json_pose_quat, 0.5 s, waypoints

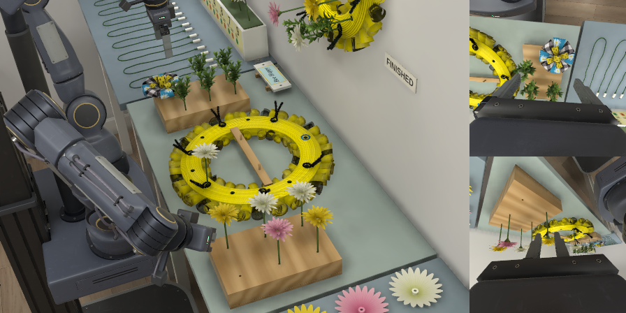R 222 -424 170, 48 52 -71, -74 67 0, 26. L 325 301 235, 0 0 -100, 0 100 0, 110. Base. Camera 59 -1426 1136, 19 77 -61, 94 -31 -10
{"right": {"position": [0.222, -0.424, 0.170], "rotation": [0.350, -0.372, 0.845, 0.156], "gripper": 0.026}, "left": {"position": [0.325, 0.301, 0.235], "rotation": [0.001, 0.000, -1.000, 0.000], "gripper": 0.110}, "base": [0.000, 0.000, 0.000]}

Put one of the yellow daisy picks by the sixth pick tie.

{"right": {"position": [0.279, -0.364, 0.089]}}
